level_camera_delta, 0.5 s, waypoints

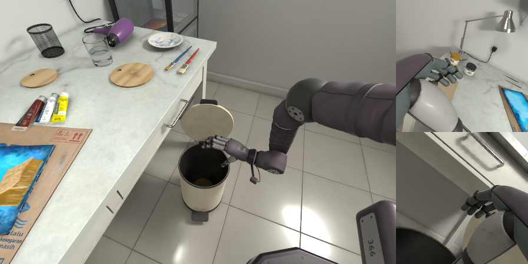R 82 709 467, -66 70 28, -64 -72 29, 114, tips 15 -25 137, 21 110 141, 4 110 140, -13 110 136, -28 109 119. L -252 121 -340, -24 53 81, 96 2 27, 114, tips 15 24 137, 21 -109 141, 4 -109 141, -13 -110 136, -28 -111 118. Camera 1148, 1 76 65, 100 -2 0

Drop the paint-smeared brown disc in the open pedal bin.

R515470490t500499500i500500500m500499500r500500500l500502499 L501500500500500500500
